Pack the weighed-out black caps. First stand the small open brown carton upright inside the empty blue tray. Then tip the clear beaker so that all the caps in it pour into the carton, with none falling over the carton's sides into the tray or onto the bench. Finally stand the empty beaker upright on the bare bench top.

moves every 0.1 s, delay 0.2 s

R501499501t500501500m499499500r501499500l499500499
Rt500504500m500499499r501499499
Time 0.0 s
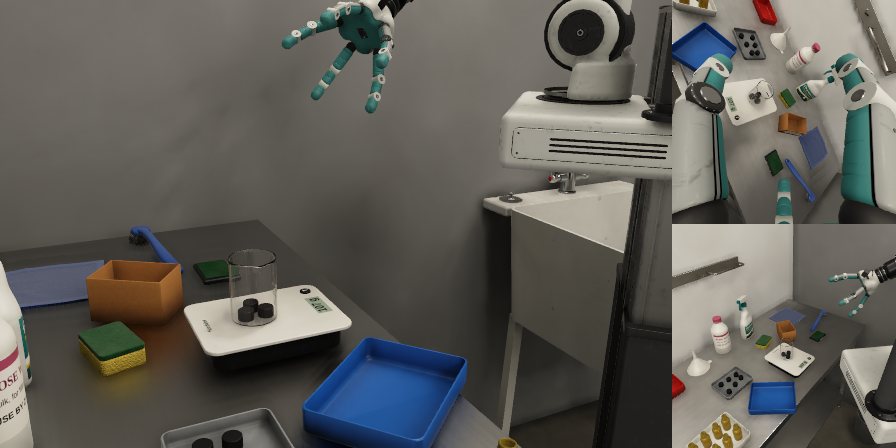C518 R500518520453556432423511563158t500410647i585472647m553573647r447573647l415472647e594417521

Rt500506501m499499499r501499499
Rt500507502m499498500r502498500
Rt500507501m497497500r503496500
Rt500506501m497496500r503495500
Rt500505500m497496500r503495500
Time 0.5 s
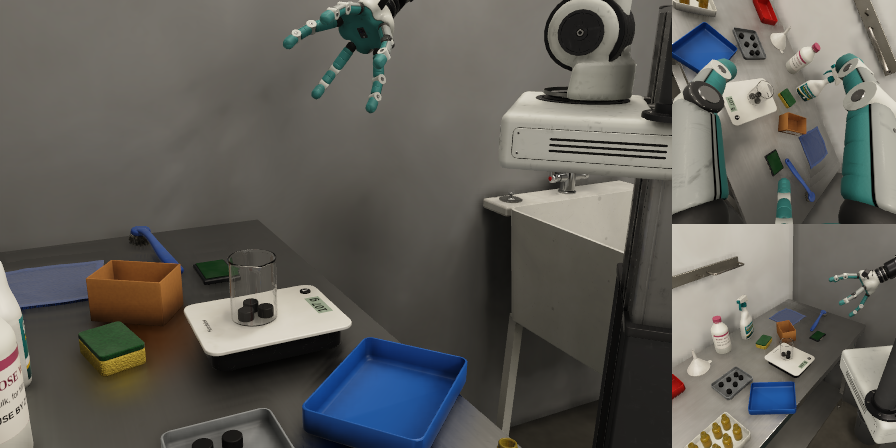C518 R500518520453556432423511563158t500415647i585472647m552571646r449571646l414472646e594417521

Rt500506500m498496500r504495500
Rt500506500r503495500
Rt500506500m499499500
Rt500506499
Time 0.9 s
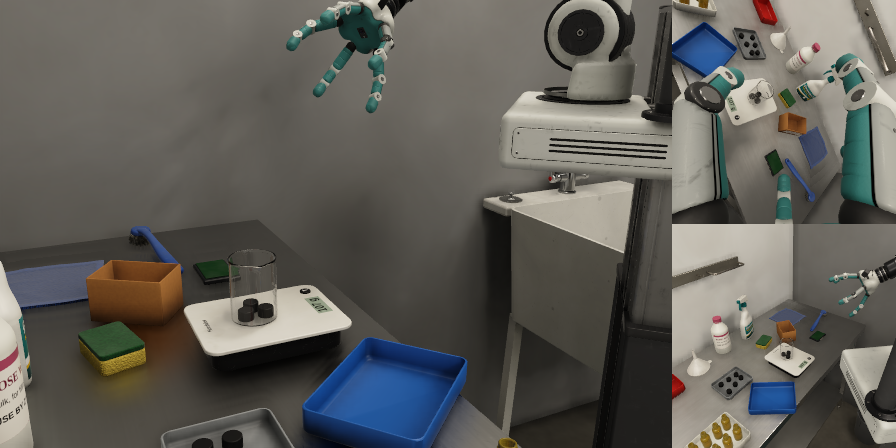C518 R500518520453556432423511563140t500425648i585472647m548565646r454564646l414472646e594417521

Rt500506499
Rt500506499
Rt500507499
Rt500507498
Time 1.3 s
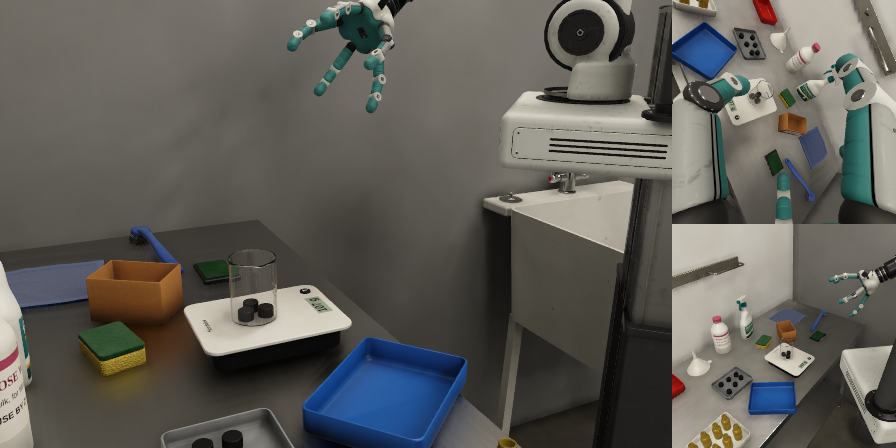C518 R500518520453556432423511563133t500433648i585472647m547565646r455561646l414472646e594417521

Rt500507498
R502499501t500504499
hold
hold
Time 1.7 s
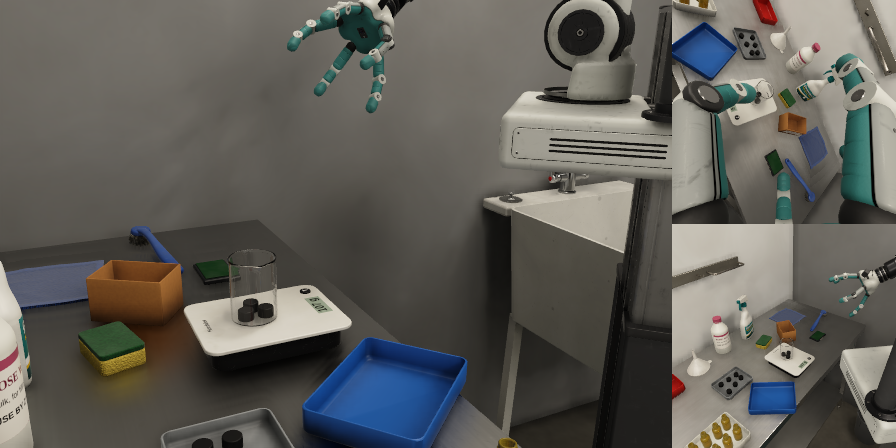C518 R500518520453556432423511563127t500442646i585472647m547565646r455561646l414472646e594417521

R500500500t500499500
R492505498500499496500
R482512496500499492500
R473518494501499487500
R467522492503500484500
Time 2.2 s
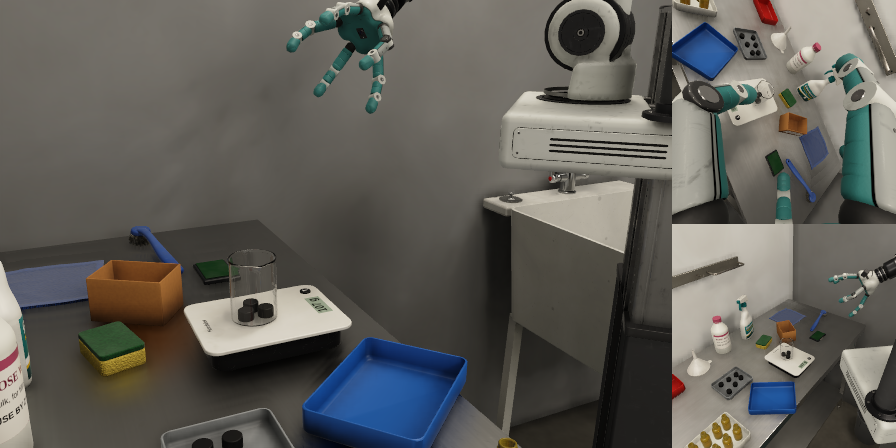C518 R499519520454557432423512562127t500442646i585472647m547565646r455561646l414472646e593417522

R465523491505502483500
R466523490506504483500
R467521490507505484500
R467521491509507486500
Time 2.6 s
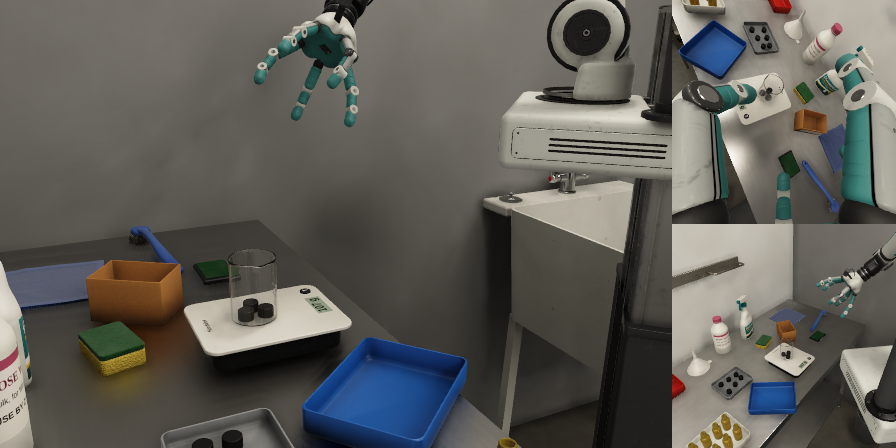C518 R485529516469569434427527563127t500442646i585472647m547565646r455561646l414472646e577420527

R467521491510509487500
R468521490510510488500
R468522490511511490500
R468522491511513493500
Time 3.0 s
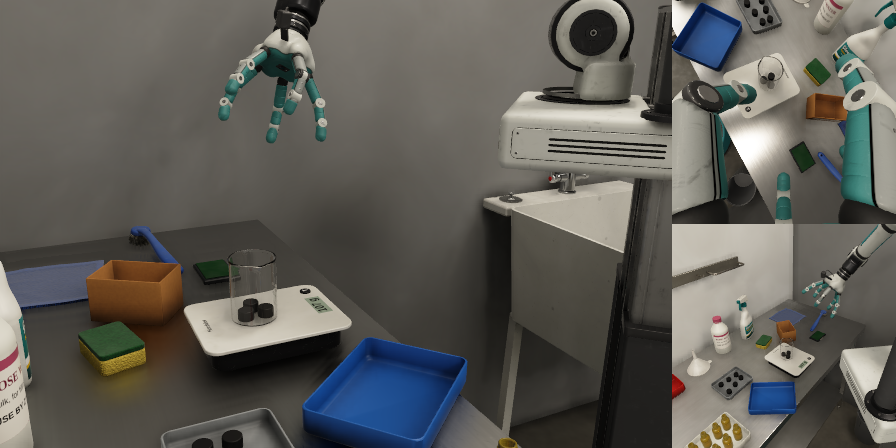C518 R471539512481582446441534573127t500442646i585472647m547565646r455561646l414472646e562426527

R468522490511514495500
R468522490511515496500
R466524490510516498500
R465525489509516500500
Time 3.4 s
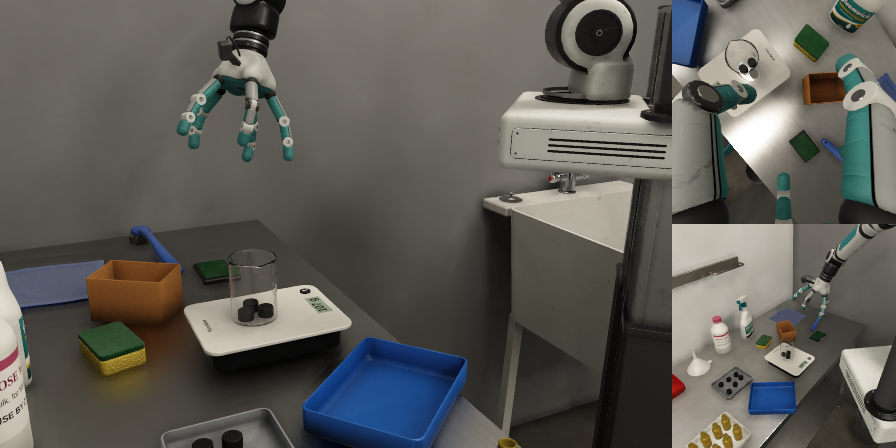C518 R456549508484592464460527587127t500442646i586472647m547565646r455561646l414472646e549433522

R463526489509517502500
R462527489508517504500
R461529489505516506500
R461530489503515507500
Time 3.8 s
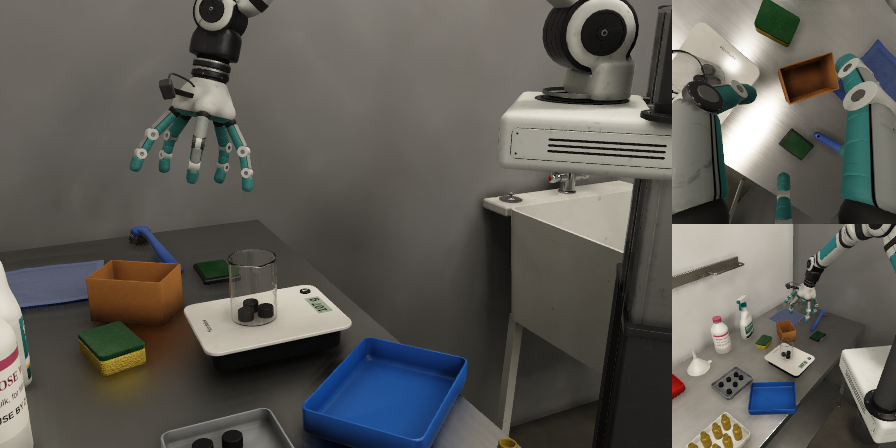C518 R440561504479596482482514597127t500442646i586472647m547565646r455561646l414472646e537443516

R466531490502513507500
R473531493502511506500
R484528496501507503500
R493523499
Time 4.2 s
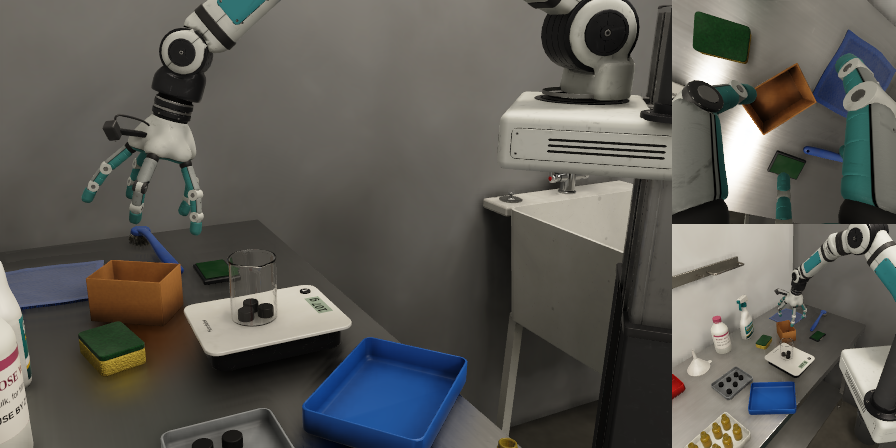C518 R422574499469595494503508600127t500442646i586472647m547565646r455561646l414472646e526457511

R499512501
hold
R502498501
hold
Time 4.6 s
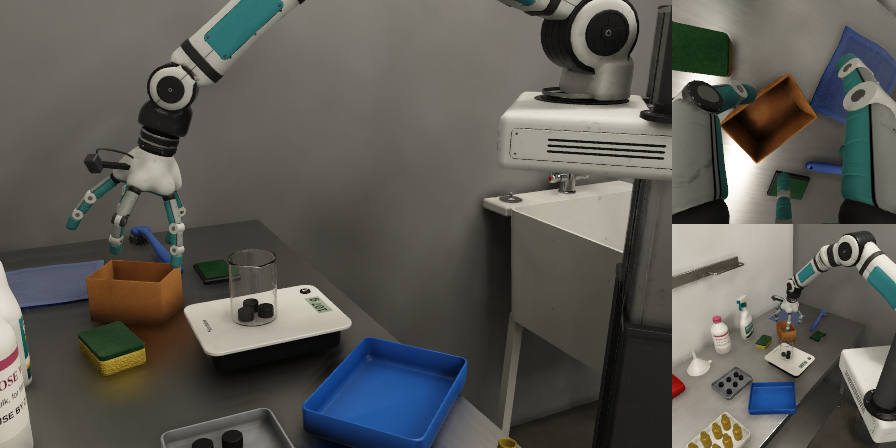C518 R417584498466594497509507599127t500442646i586472647m547565646r455561646l414472646e521466509

R501501501t500502499
R501508500
R501515500
R501523499t500501500
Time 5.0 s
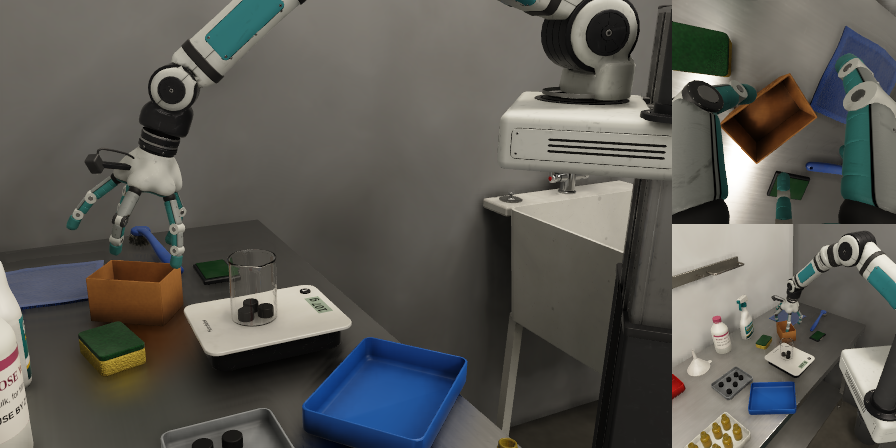C518 R417585498466594497509507599127t500442645i586472647m547565646r455561646l414472646e521466509

R502527499
R502527499
R501524499
R501519499
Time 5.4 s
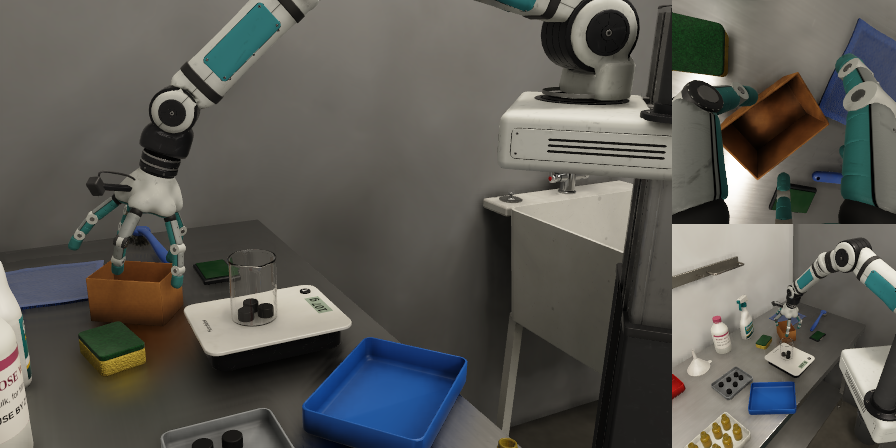C518 R417594497466594497509507599125t500444645i586472647m547565646r455561646l414472646e518472508

R502513500
R502505500
R502501501
hold
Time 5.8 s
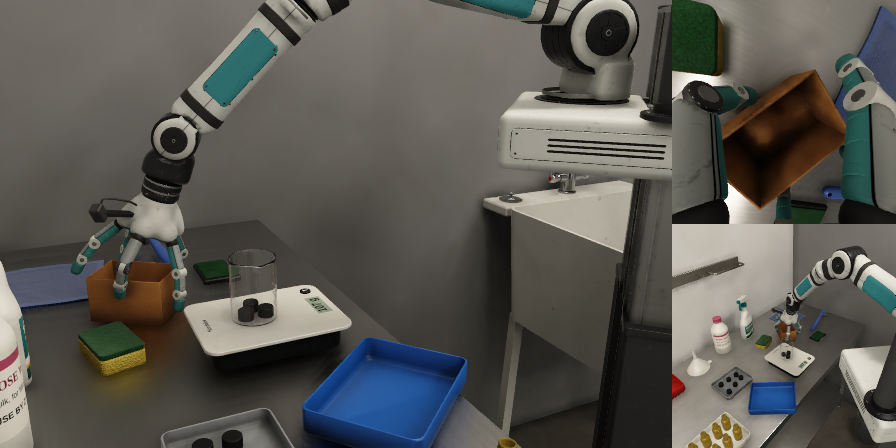C518 R417603497466594497509507599125t500444645i586472647m547565646r455561646l414472646e516478508

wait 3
R501498500
R501497500
hold
hold
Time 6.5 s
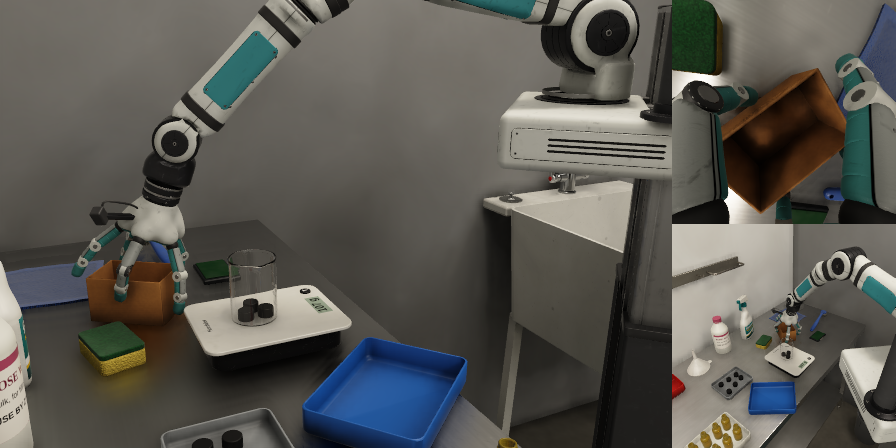C518 R417604497466594497509507599125t500444645i586472647m547565646r455561646l414472646e516479508

hold
Rt500510499m496494501r505494501
hold
Rt500510499m496494501r505494501
Rt500507500m496494501r504494501
Rt500504500m496494501r504494500
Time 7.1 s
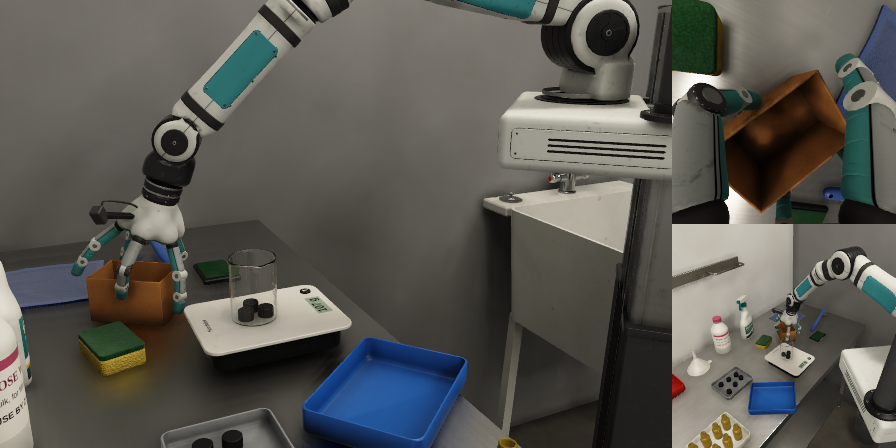C518 R417603497466594497509507599114t500452644i586472647m544561647r458557647l414472646e516479508

Rt500503500m496495500r504494500
Rt500504500m496494501r504494500
Rt500506499m496494500r504494500
Rt500507499m496494500
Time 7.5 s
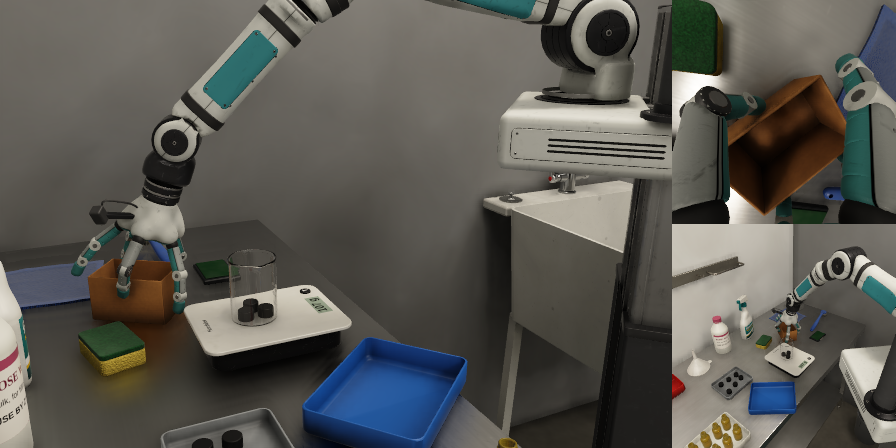C518 R417603497466594497509507599104t500456645i586472647m541556648r461553647l414472646e516479508

Rt500508499r504495500
hold
Rt500508498
R501498501
R501492501
R501484501
R502476501
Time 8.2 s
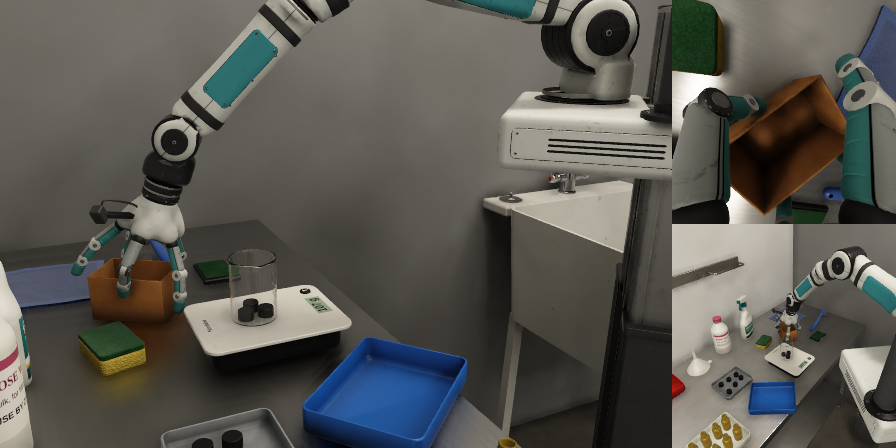C518 R417603497466594496509507599102t500457645i585472647m540555648r462553647l414472646e516478508

R502471500
R502472500
R501477501
R501487501
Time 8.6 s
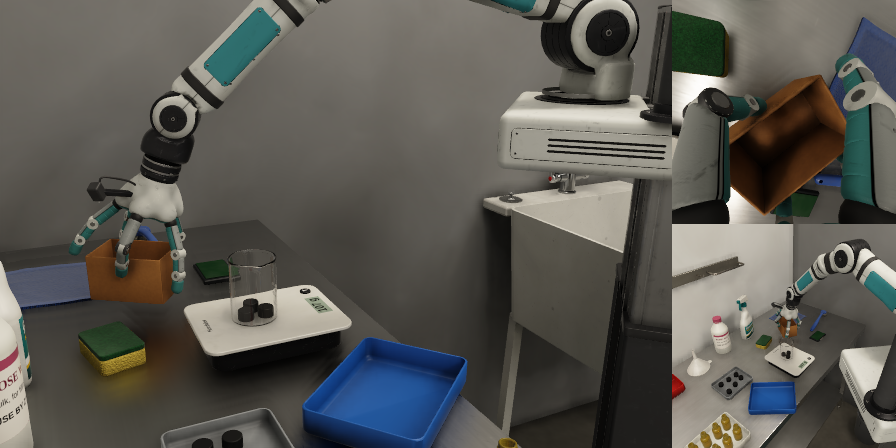C518 R417593497466594496509507599102t500457645i586472647m540555648r462553647l414472646e518472508

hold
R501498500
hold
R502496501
